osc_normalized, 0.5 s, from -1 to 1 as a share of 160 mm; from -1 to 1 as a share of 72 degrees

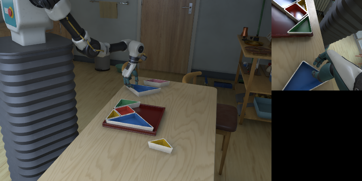R 499 -173 810, 39 -10 -92, -89 22 -40, 18, tips 15 30 125, 23 63 126, 6 63 125, -10 40 66, -21 39 60. Base. Camera -487 -1224 1413, 63 66 -41, 73 -68 3

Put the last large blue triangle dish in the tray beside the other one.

[-0.001, 0.007, -0.183, 0.004, -0.006, 0.000, 0.90, 0.000, 0.043, 0.000, -0.002, -0.043, 0.001, 0.000, -0.033, 0.003, 0.000, 0.000, 0.000, 0.000, 0.000, 0.000, 0.000, 0.000, 0.000]
